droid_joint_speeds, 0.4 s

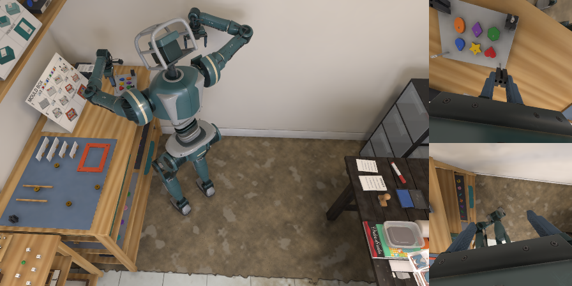R joints 147 80 -125 121 -71 103 -117, 331 -357 287, 1 1 -100, -39 -92 -1, 110. L joints 74 20 -69 65 -110 97 -79, 576 135 114, 0 1 -100, -87 50 0, 23. Torso joints 390. Base. Camera -931 537 1402, 45 -37 -81, -64 -77 0

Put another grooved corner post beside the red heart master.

[0.00, 0.00, 0.00, 0.00, 0.00, 0.00, 0.00, 0.00, -0.01, -0.01, -0.01, -0.03, -0.01, -0.02, -0.02, 1.00, 0.000, 0.000, 0.000, 0.000]
